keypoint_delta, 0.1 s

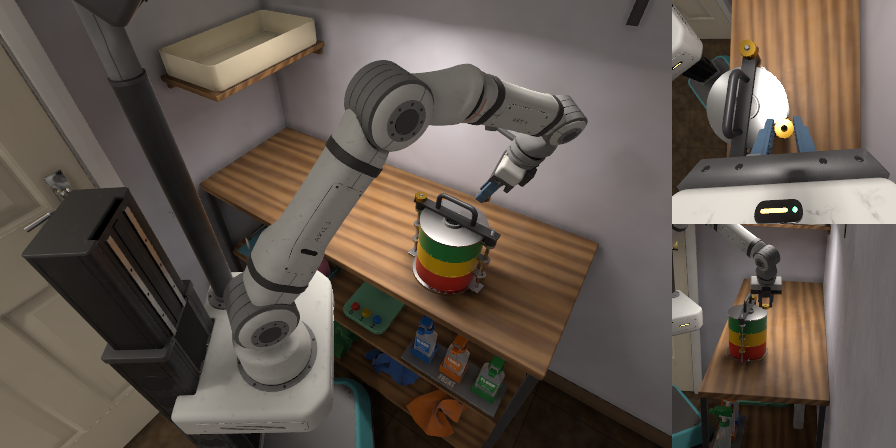R 296 577 670, -35 91 23, 54 0 84, 27. Base. Camera 810, -5 70 72, 100 7 0

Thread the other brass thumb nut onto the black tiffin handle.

R506483454506500491481501473 B500500500
